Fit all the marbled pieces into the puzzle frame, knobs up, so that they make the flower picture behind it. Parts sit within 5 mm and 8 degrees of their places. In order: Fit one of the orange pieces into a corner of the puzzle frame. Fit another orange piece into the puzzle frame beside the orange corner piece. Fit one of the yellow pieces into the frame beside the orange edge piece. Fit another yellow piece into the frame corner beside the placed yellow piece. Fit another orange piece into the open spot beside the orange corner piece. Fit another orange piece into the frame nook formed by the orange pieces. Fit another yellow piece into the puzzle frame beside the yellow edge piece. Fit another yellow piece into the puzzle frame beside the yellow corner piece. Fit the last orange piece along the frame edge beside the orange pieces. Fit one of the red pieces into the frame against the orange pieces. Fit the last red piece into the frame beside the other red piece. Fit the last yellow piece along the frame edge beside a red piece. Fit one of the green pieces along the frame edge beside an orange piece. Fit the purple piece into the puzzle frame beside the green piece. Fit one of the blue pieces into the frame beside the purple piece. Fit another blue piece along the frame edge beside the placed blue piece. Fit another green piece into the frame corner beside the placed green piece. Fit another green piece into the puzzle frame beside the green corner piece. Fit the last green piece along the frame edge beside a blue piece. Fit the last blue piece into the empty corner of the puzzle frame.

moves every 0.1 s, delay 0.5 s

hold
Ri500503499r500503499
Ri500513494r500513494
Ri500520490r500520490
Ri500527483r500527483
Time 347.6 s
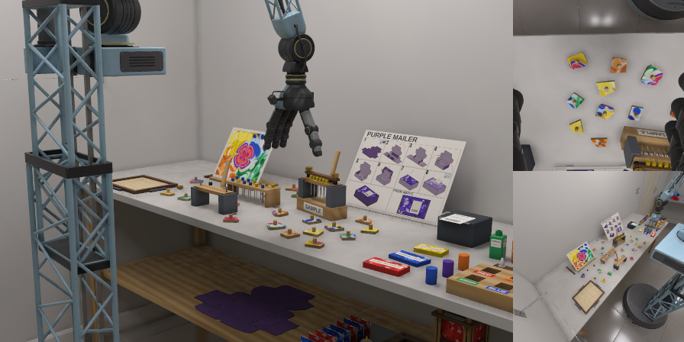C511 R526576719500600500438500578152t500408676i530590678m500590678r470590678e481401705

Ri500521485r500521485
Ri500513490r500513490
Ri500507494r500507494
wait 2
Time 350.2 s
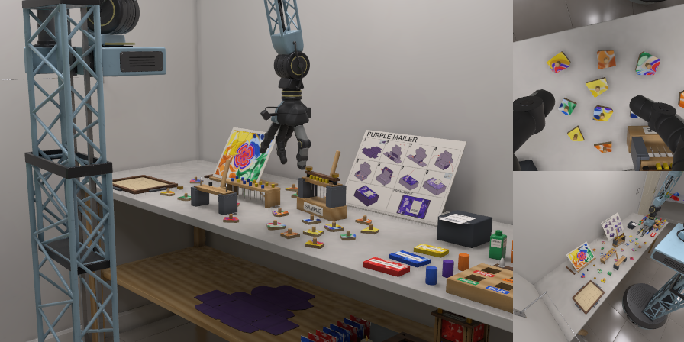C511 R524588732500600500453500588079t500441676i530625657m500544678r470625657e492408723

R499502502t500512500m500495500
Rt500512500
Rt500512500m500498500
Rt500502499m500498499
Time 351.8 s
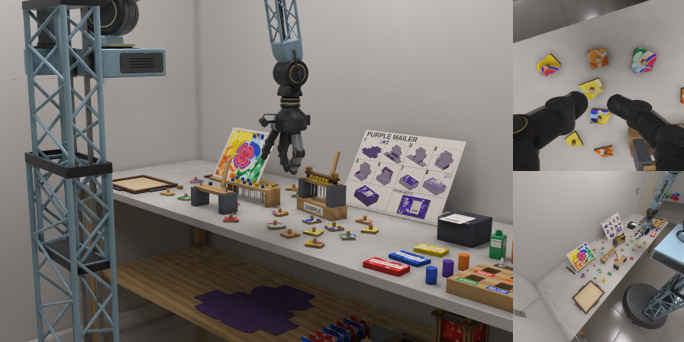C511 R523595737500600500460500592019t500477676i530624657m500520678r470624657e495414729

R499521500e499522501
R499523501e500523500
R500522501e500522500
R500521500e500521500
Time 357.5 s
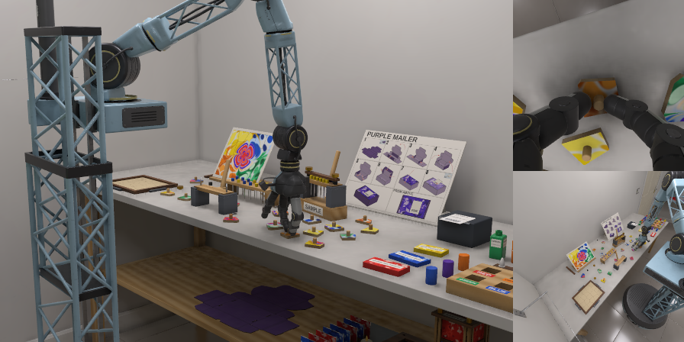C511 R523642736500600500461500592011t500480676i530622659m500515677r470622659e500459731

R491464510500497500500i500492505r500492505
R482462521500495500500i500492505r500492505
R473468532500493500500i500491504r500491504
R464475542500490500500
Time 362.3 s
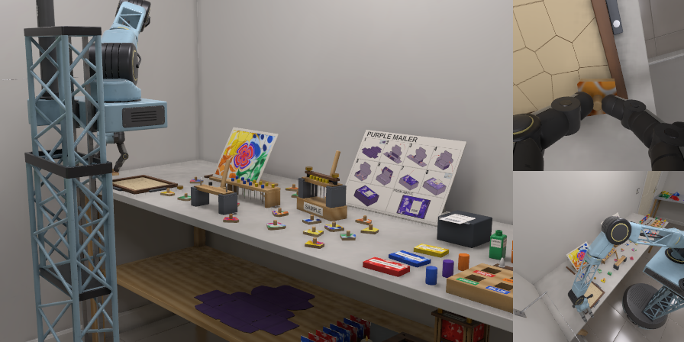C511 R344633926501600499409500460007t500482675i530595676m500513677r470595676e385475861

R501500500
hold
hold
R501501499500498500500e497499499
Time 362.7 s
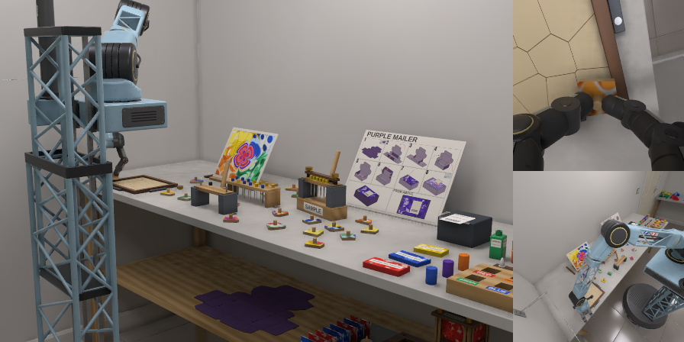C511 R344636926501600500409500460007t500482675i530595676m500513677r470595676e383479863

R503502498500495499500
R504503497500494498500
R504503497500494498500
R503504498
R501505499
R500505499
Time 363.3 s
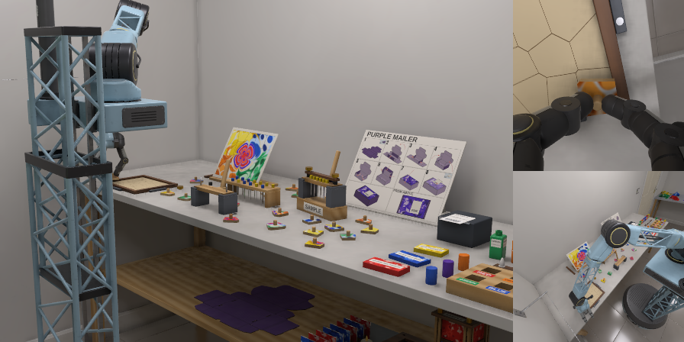C511 R344637926501600500409501458007t500482675i530595676m500513677r470595676e383479862

R499505499
R499505500
R499505500
hold
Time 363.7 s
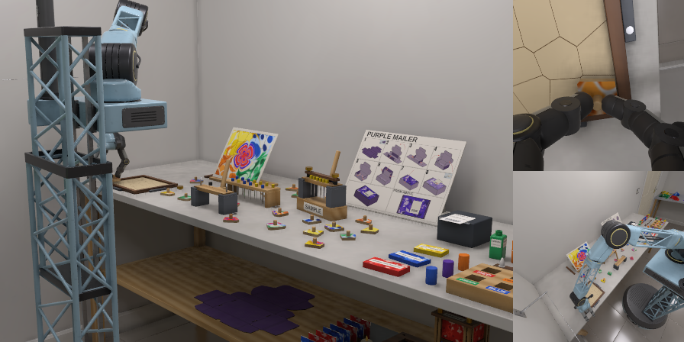C511 R346638925503600500412502452007t500482675i530595676m500513677r470595676e382479863

R500500500m500490496
hold
hold
hold
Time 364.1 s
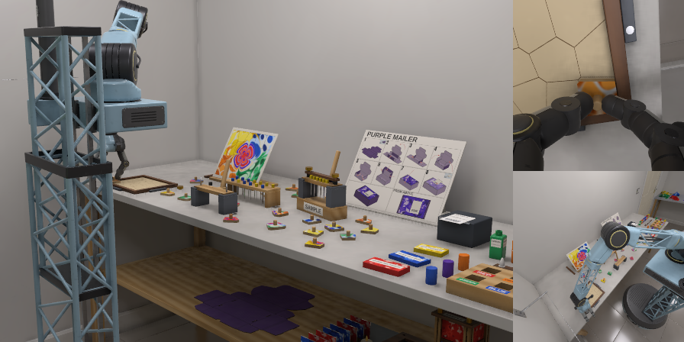C511 R345641925503600500412502452007t500482675i530595676m500513677r470595676e382481863

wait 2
R500500499
Rt500503499m500495498
R500501499t500499500m500500501
Rm500501500
R500500500t500499500
R501499500t500499500m500501500
R501498500t500498500m500502500
R501492499t500494500i500504498m500507500r500504498
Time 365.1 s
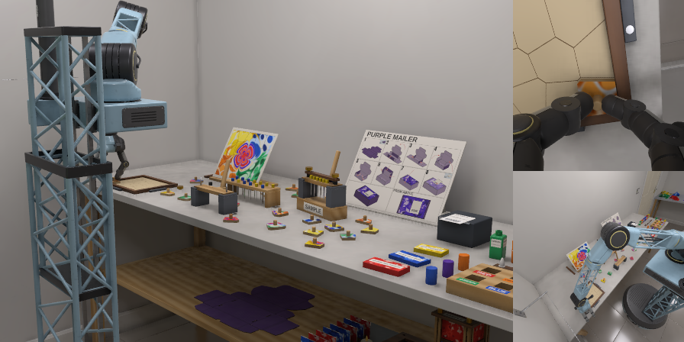C511 R345641925503600500412502452007t500482675i530595676m500513677r470595676e381481863

R502484499t500491500i500515492m500510500r500515492
R508470498500502500500i500517491m500509500r500517491
R517461496500505500500i500516490m500506501r500516490
R532460493500510500500i500514490r500514490
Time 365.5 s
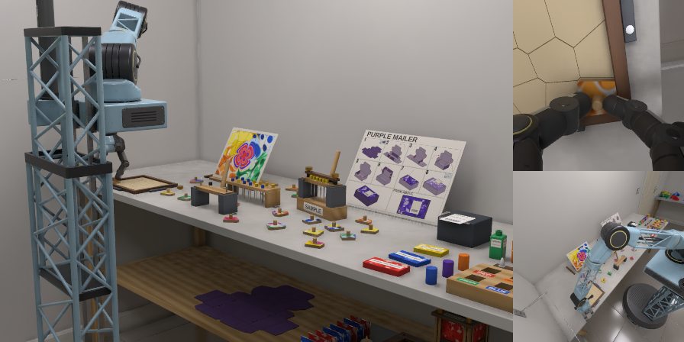C511 R345641925503600500412502452011t500481676i530595676m500515677r470595676e382481863

R547467490500514500500i500512491r500512491
R561471487499518501500i500509493r500509493
R569473485499520501500
R573473484499521500500
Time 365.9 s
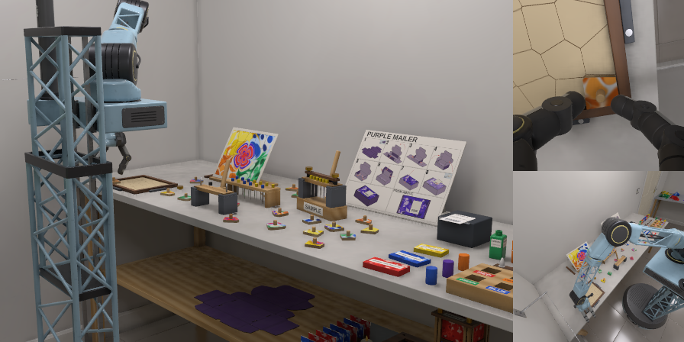C511 R346635925503600500412503453026t500473676i530607670m500523677r470607670e383476861

R573475484500521500500
R573476484500522500500
R574477483499522500500
R574477484499522500500
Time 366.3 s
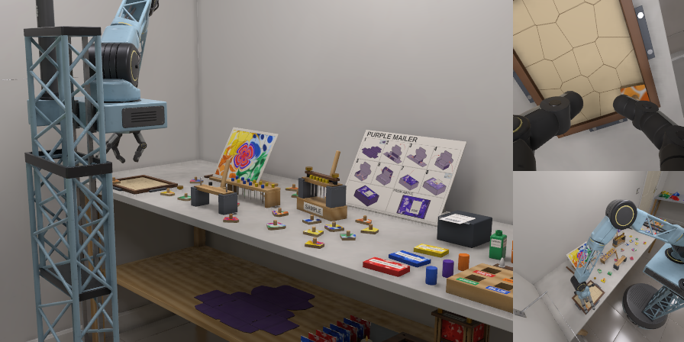C511 R367619921502600500404502473031t500471676i530624658m500526678r470623658e394461855

R573479484499521500500
R573480484500521500500
R573480483500521500500e528486478
R573481483500522500500e526488479
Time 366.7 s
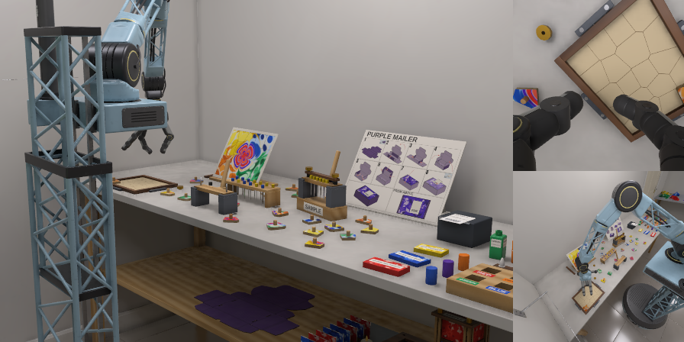C511 R397609914502600500400502503031t500471676i530624657m500526678r470624657e410449846

R573482484500522500500
R573483484500521500500
R573483484500521500500
R573484484500521500500
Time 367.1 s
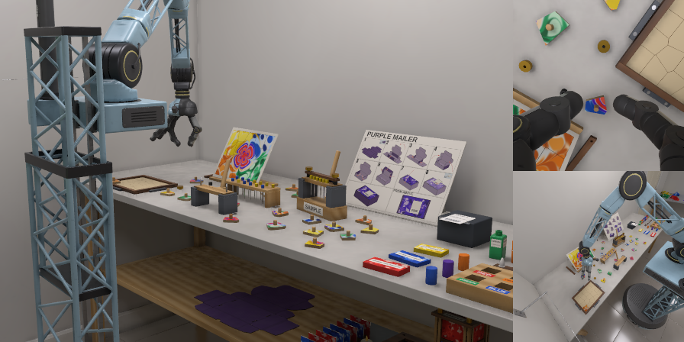C511 R426600908501600499406501533031t500471676i530624657m500526678r470624657e424442837

R573486483500522500500
R573487484500521500500
R573488483500521499500
R573489483500521499500
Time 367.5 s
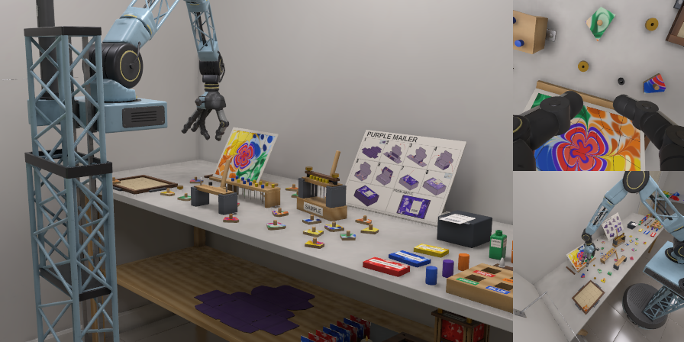C511 R452594903500600499418501557031t500471676i530624657m500526678r470624657e435438828

R572490484500522500500
R572493484500522500500
R571498485500521499500
R568505488501520499500e525526502
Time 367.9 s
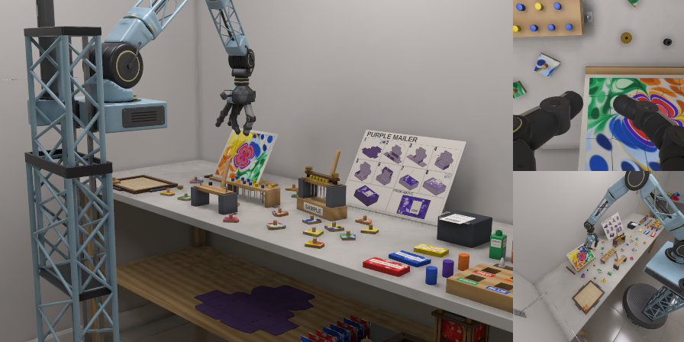C511 R482588896500600499439500579031t500471676i530624657m500526678r470624657e447438821

R562513492501519499500
R550523497500517499500
R537530502500514499500
R520538507500510499500
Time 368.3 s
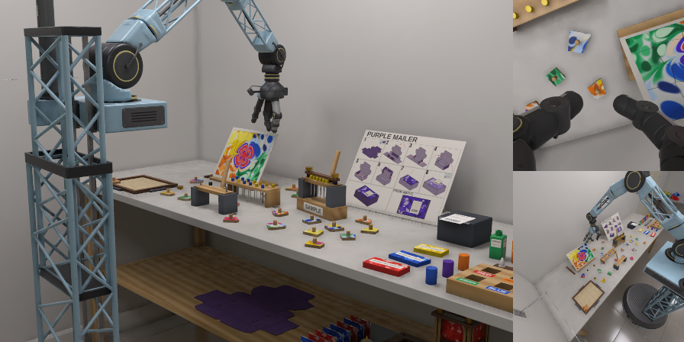C511 R515584889499600499469501595031t500471676i530624657m500526678r470624657e458443818

R507544511501506499500
R495550515
R489553516
R487554517
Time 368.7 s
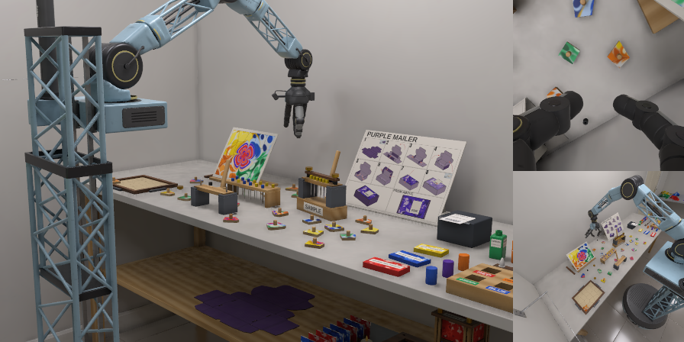C511 R539590887499600499495501600031t500471676i530624657m500526678r470624657e468455819

R486553516
R488548515
R489541512
R493530509
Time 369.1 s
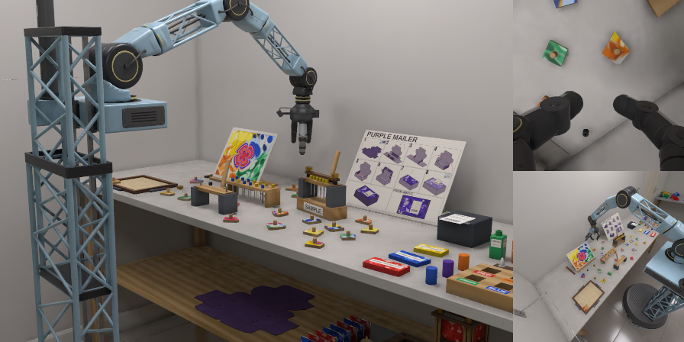C511 R541608891499600500503500600031t500471676i530624657m500526678r470624657e473470825

R495519505
R498508503
R499502501
hold
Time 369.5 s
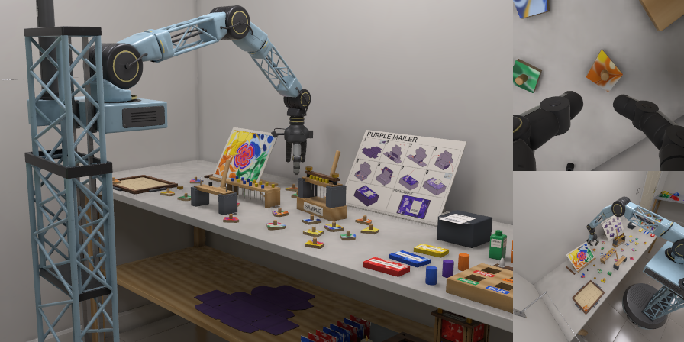C511 R536629898500600500503500600031t500471676i530624657m500526678r470624657e474485832

hold
hold
R500501500t500503500m500496500
R500503500t500504500m500495500
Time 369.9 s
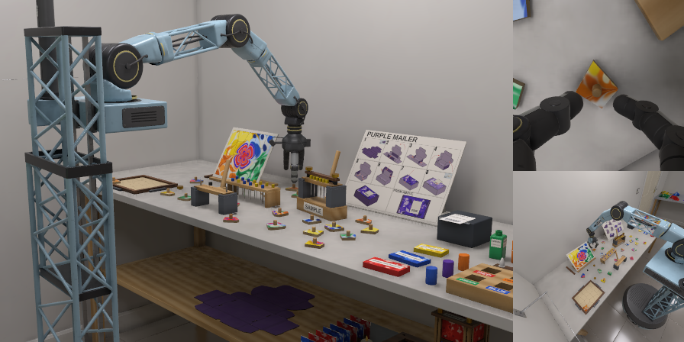C511 R535636900500600500502500600031t500471676i530624657m500526678r470624657e474492834

R501505499t500504500m500495500
R501506499t500504500
R501506499i500499501m500495498r500499501
R500506499t500501500i500500499m500499500r500500499
R500505499m500499500
R500505500t500503499i500498501m500495499r500498501
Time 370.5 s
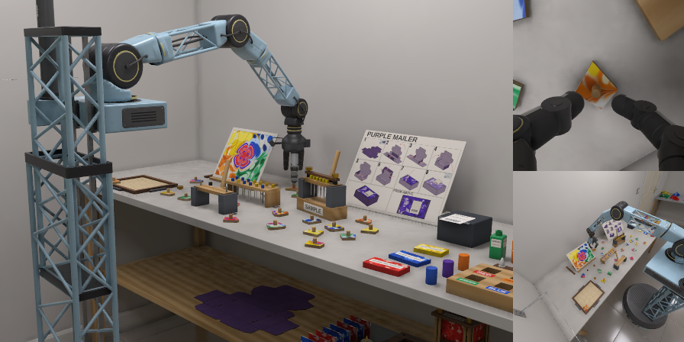C511 R535636900500600500502500600026t500473676i530624657m500523678r470624657e474493835

R500505500t500501500i500501499m500499500r500501499
R500505500i500501500m500502501r500501500
R500505500
R500505500
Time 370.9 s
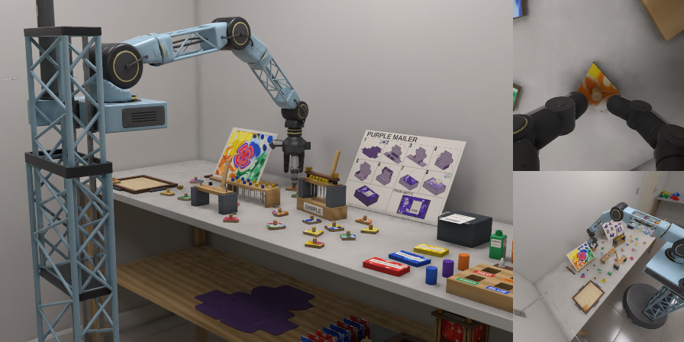C511 R535639899500600500502500600018t500477676i530624658m500519677r470624658e474495835

R500504500m500501500
hold
R500500500
Ri500500499r500500499
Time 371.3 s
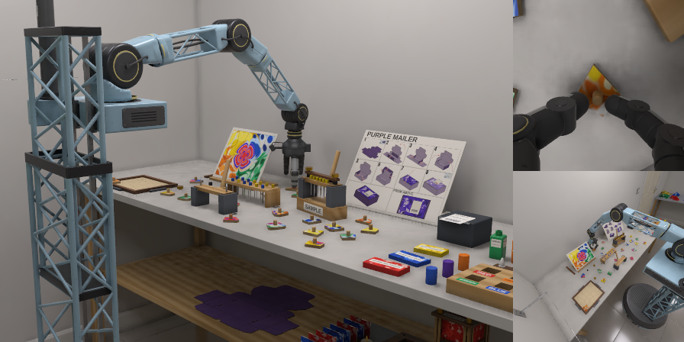C511 R535641899500600500502500600016t500478675i530624657m500517677r470624657e474497835

Rt500500501
Ri500501499r500501499
hold
hold
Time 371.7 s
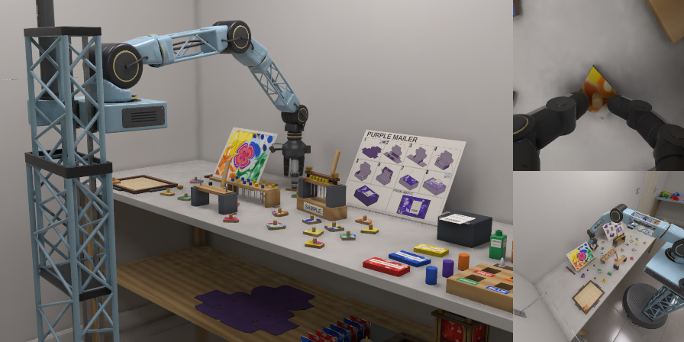C511 R535642899500600500502500600018t500478675i530624657m500520678r470624657e475498835

Rt500503500m500497500
Rt500506500m500495500
Rm500495500
Rt500506500m500495500
Rt500506500m500495500
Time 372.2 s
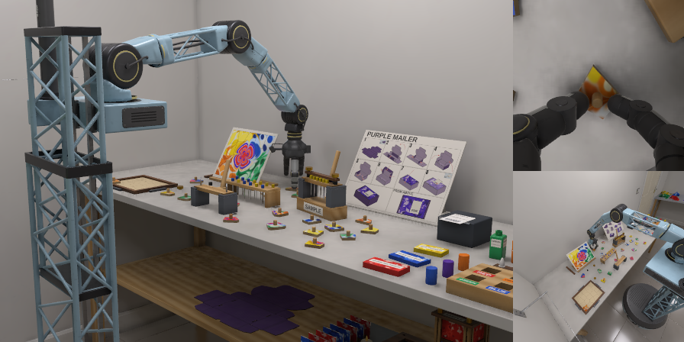C511 R535642899500600500502500600018t500478676i530625656m500520678r470625656e475498835

Rt500502499i500499501m500496498r500499501
Rt500504498i500495504m500491496r500495504
Rt500507496i500493506m500487494r500493506
Ri500492506r500492506
Rt500508497i500492506m500487495r500492506
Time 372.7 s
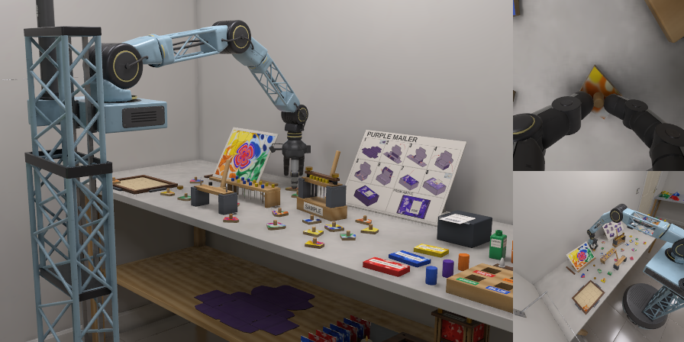C511 R535642899500600500502500600010t500482676i530625657m500516678r470625657e475498835

R500498499i500492506r500492506
R500493499i500492505r500492505
R501484499i500492505r500492505
R503471496i500492505r500492505
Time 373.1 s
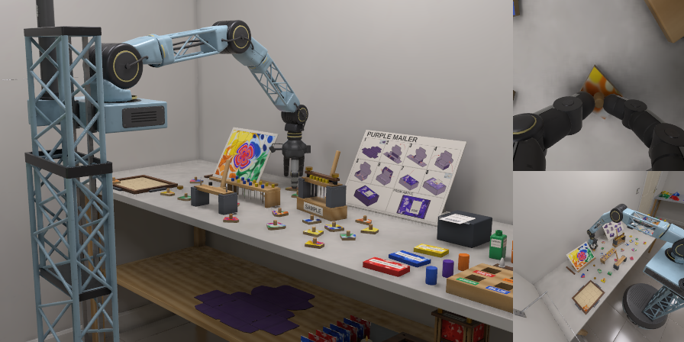C511 R535642899500600500502500600007t500484676i530621660m500515678r470621660e475498835

R506460492i500492505r500492505
R510451488i500492505r500492505
R511448486i500492504r500492504
R513447485
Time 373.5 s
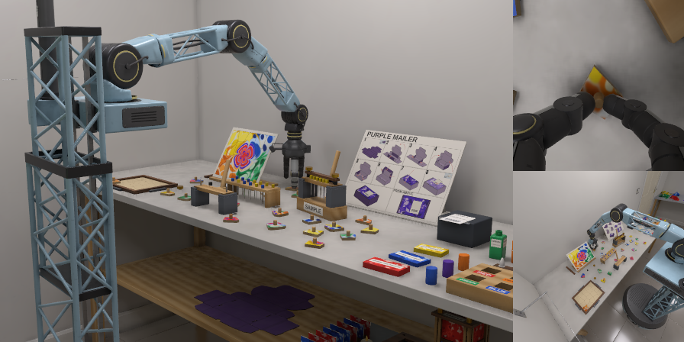C511 R535641899500600500502500600006t500484676i530611667m500514678r470611667e475497835

R511447484
R508448485499501501500
R502449487499503501500
R490455491499507500500
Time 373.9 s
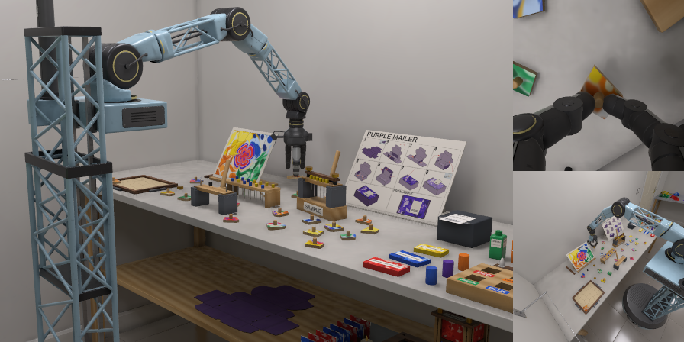C511 R537627896500600500502500600006t500484676i530601673m500514678r470601673e474485831

R476460495500510500500
R460464500500514500500
R450467504499517501500
R441475510499518501500
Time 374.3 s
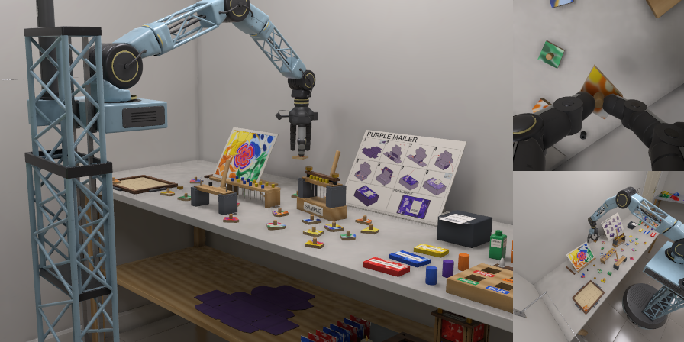C511 R541608891500600501502499600006t500484676i530596676m500514678r470596676e473469824

R437485514499518501500
R434497517499518501500e456481516
R434505518499519500500
R433510519500519500500
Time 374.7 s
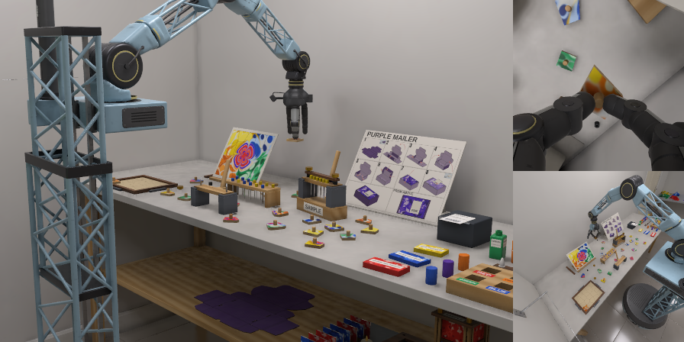C511 R533588888501600501516499599006t500484676i530596676m500514678r470596676e465453821

R433511518500519500500
R433511517500518501500
R432512519500518501500
R433513519500518501500
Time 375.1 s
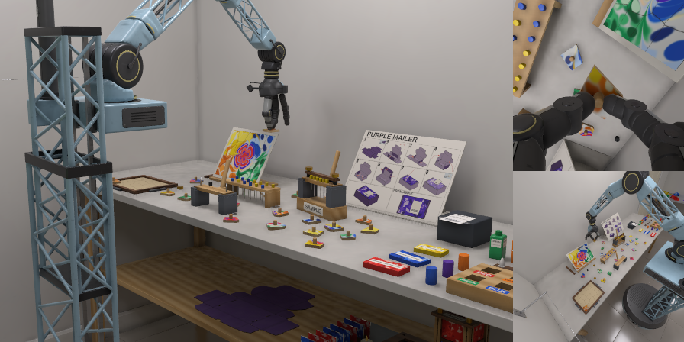C511 R509581892500600500541500591006t500484676i530596676m500514678r470596676e448441824

R433514518500518501500
R433514517500518500500
R433515518500518500500
R432516519500519500500
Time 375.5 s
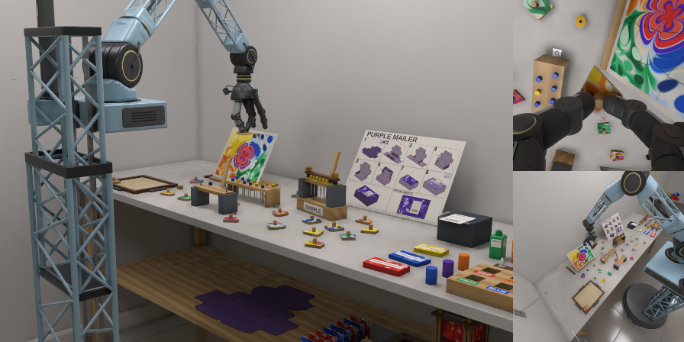C511 R485585898501600500561500579006t500484676i530596676m500514678r470596676e430438831

R433517519500519500500e451513516
R433518518500518500500e450515515
R432518518500518500500
R433519518500519501500
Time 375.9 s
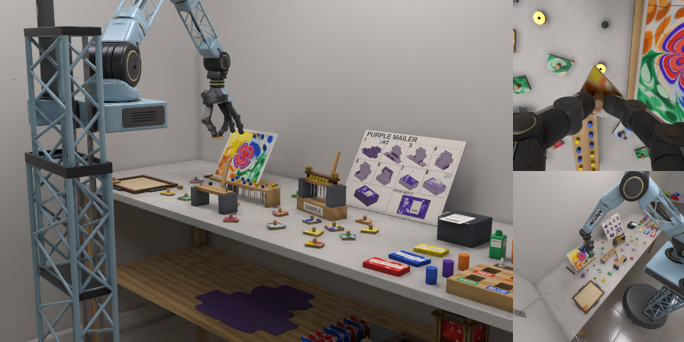C511 R458590906500600500579500561006t500484676i530596676m500514678r470596676e414438837

R433520517500519501500
R434521517500518500500
R433521518501518500500
R432522518501518500500
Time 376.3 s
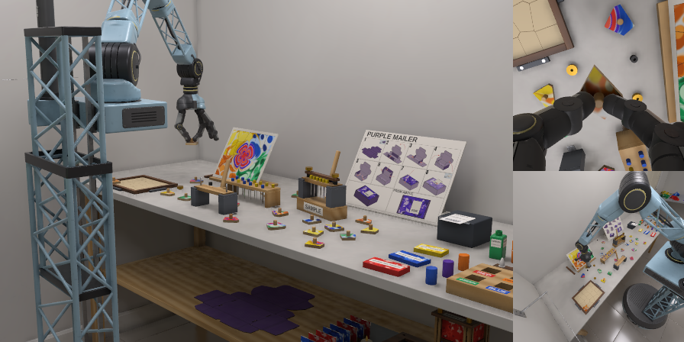C511 R427598914500600500594500535006t500484676i530596676m500514678r470596676e394443843

R434523518500518500500
R434524517500518500500
R438526516501517500500
R448530514501515500500
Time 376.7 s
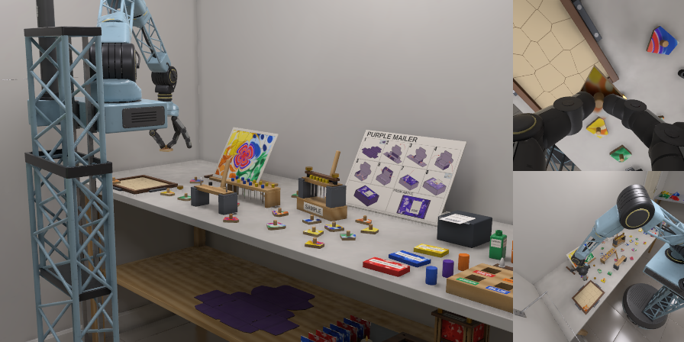C511 R400606921500600499600500509006t500484676i530596676m500514678r470596676e375451848

R460534510501511501500
R475537507501507501500e482534507
R488534503500504500500e490529507
R496525501e496520505
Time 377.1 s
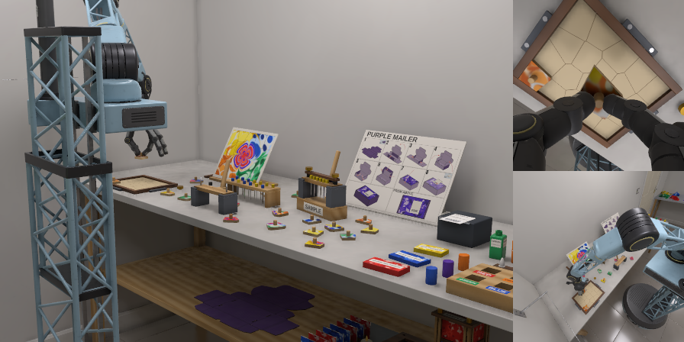C511 R376614927500600499599500486006t500484676i530596676m500514678r470596676e355463850

R500514500
R501506500501500501500
hold
hold
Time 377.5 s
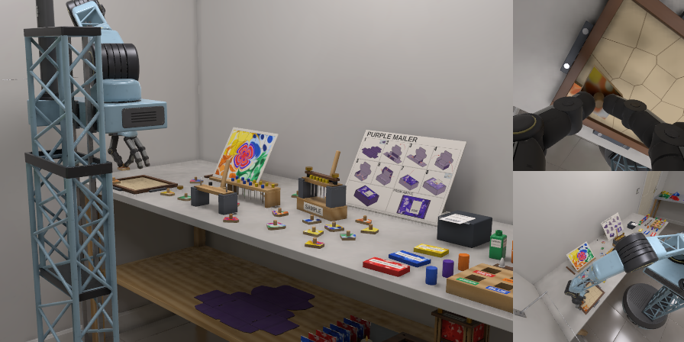C511 R356627932500600499595500467006t500484676i530596676m500514678r470596676e344477852

hold
hold
R501499499
hold
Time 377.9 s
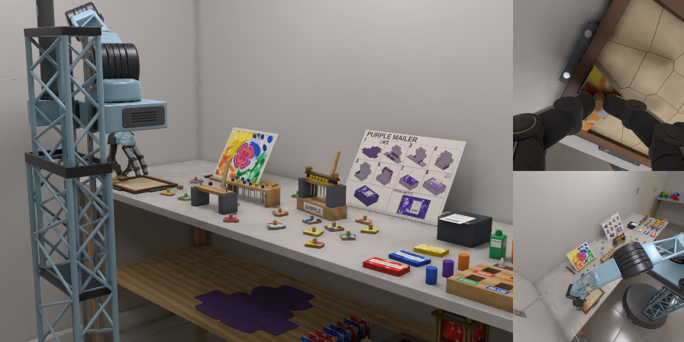C511 R354636933500600499594500465006t500484676i530596676m500514678r470596676e343484854

hold
hold
hold
R501501499500502500500
R502503499501503500500
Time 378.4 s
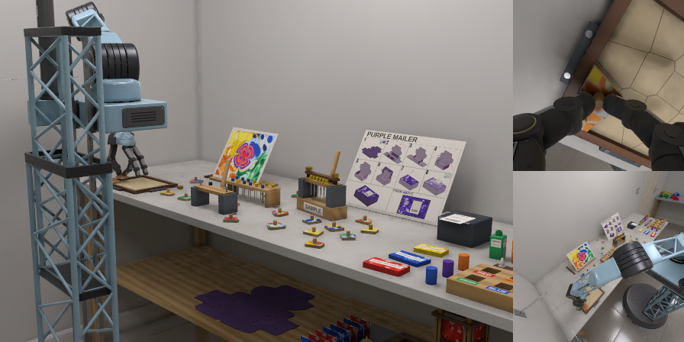C511 R354636933500600499594500465006t500484676i530596676m500514678r470596676e343483854

R502505499
R500506499
R499506500
R499505500
R499504500
R499504500
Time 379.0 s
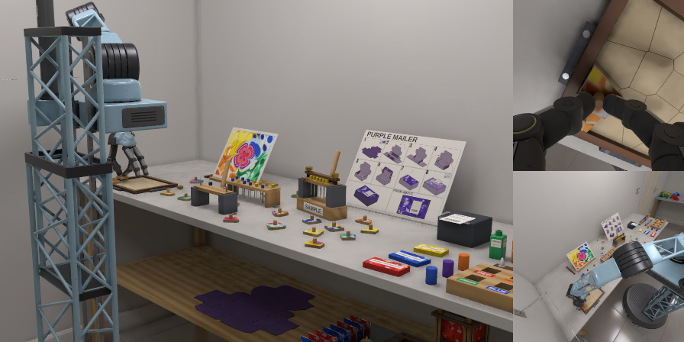C511 R354637933500600500593500463006t500484676i530596676m500514678r470596676e343483854

hold
hold
hold
Rt500507498i500499500m500489496r500499500
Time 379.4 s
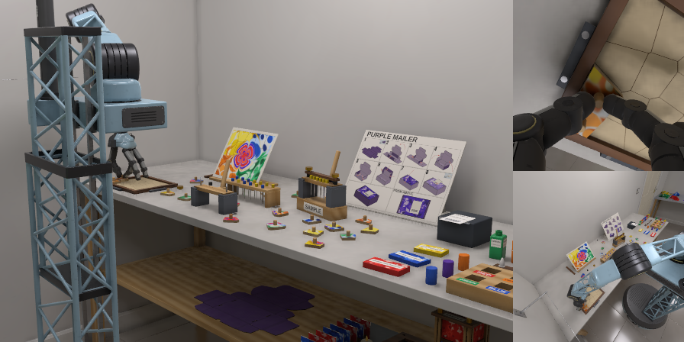C511 R354639933500600500593500463006t500484676i530596676m500514678r470596676e343485855

R500500499t500503499m500495498
Rt500499500i500501500m500499500r500501500
Ri500501500m500501500r500501500
R500499500t500499500
R500498500t500499500m500501500
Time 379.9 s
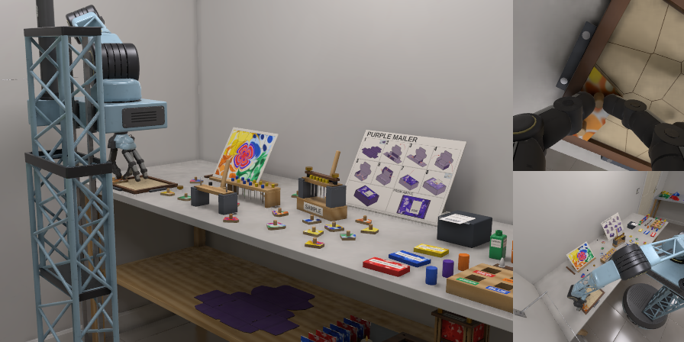C511 R354640933500600500593500463007t500484676i530595676m500514678r470595676e343486855

R500493500t500498500m500502500
R501488499t500494499i500505497m500506499r500505497
R504481496t500491500i500516491m500508500r500516491
R508478492t500491500i500517490m500508500r500517490
R517481485500499500500i500516490r500516490
R526490475i500514490m500503500r500514490
R536497465499498500500t500498500i500510492r500510492
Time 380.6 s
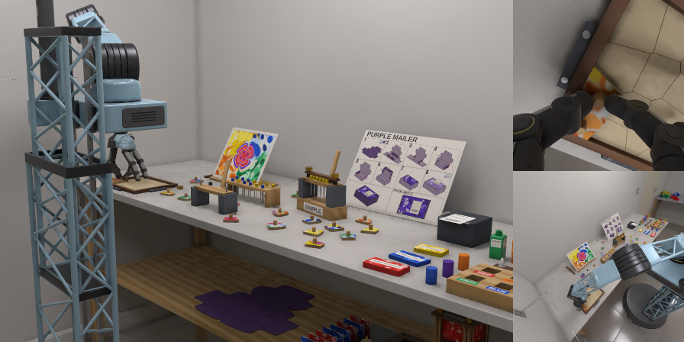C511 R354640933500600500593500463011t500482676i530596676m500517678r470596676e343485854

R542499459499498500500i500506495r500506495
R547500454499498500500i500502498r500502498
R548500453500498500500i500504497r500504496
R549500453500498500500r500503497
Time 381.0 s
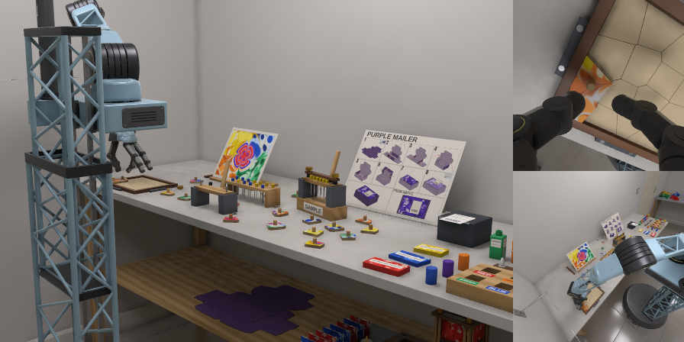C511 R357632930500600501593501463028t500473676i530613666m500525678r470613666e344477852

R548500453499497500500i500502498
R548500453r500504496
R547500454499498500500
R543499459500498499500
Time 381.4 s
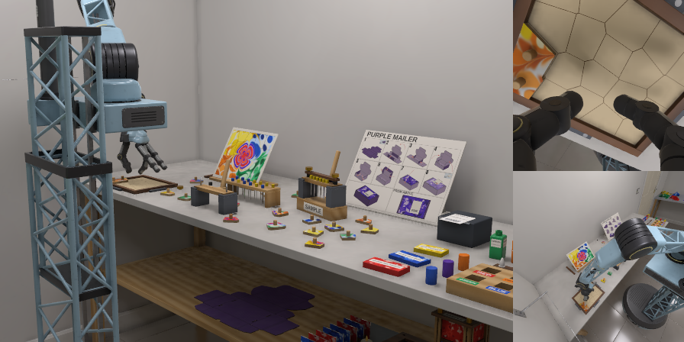C511 R371631916500600500594500465031t500471676i530622660m500526678r470622660e355466851

R536500465
R525504474499499500500
R517509482
R510511491499499500500
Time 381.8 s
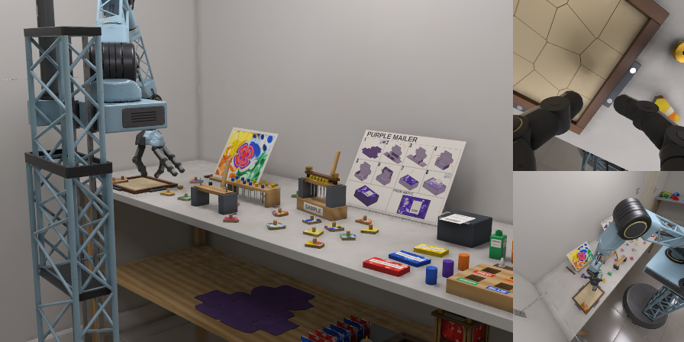C511 R392631895499600500595501469032t500471676i530625657m500526678r470622660e373456851

R503511496
R500507499
hold
hold
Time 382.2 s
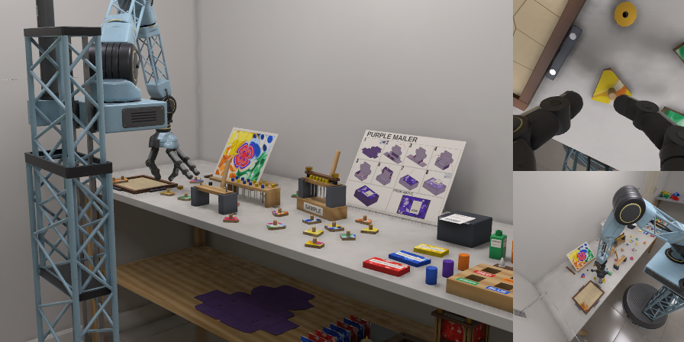C511 R407632880500600500596500471032t500471676i530625657m500526678r470622659e391452850

hold
hold
R501502499t500504500m500496500r500503497
R502505497t500505500m500495500
